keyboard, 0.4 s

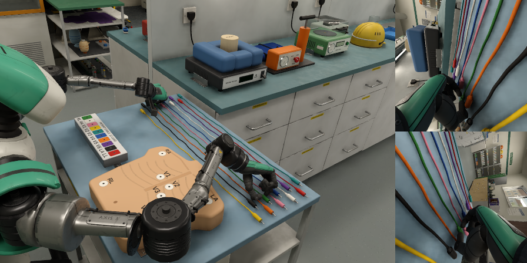R 233 678 710, 35 79 -50, 81 0 58, 4, tips 17 33 106, 18 60 108, 6 44 75, -10 40 66, -21 39 60. L -163 678 1288, -37 73 57, -83 1 -56, 3, tips 18 -34 106, 18 -60 108, 6 -44 74, -10 -40 66, -21 -39 60. Base. Camera 1523, 3 53 84, 100 -5 0

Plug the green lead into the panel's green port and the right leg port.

R> d2 f6 s3 L> a2 f5 w3 little 1 0 -1
